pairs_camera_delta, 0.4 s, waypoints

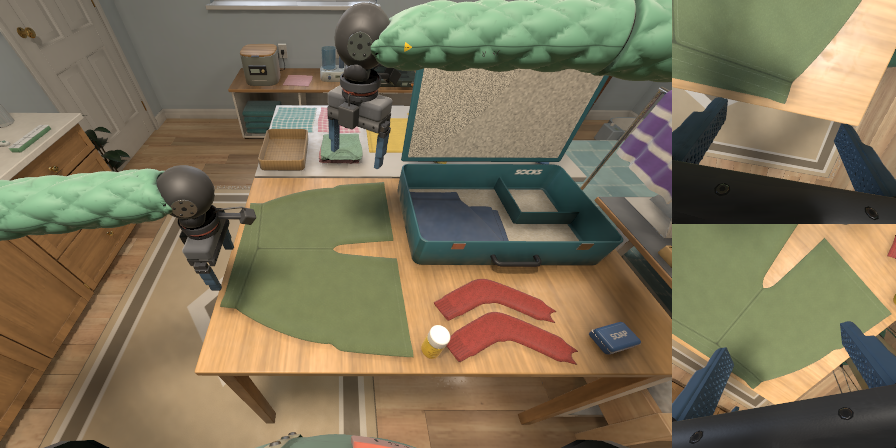R 42 -147 605, 0 68 74, 82 42 -39, 96. L -249 88 636, 0 67 74, 0 74 -67, 96. Base. Head 0 48. Camera 1510, 0 -68 -74

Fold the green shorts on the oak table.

R: position x=+30 y=+85 z=+16 rotation rx=+0.1 ry=+11.0 rz=+11.8 grip=-5 | L: position x=+4 y=+18 z=+14 rotation rx=+0.0 ry=+0.4 rz=+0.3 grip=-5 | base forward=+0 left=+0 turn_left=+0.0
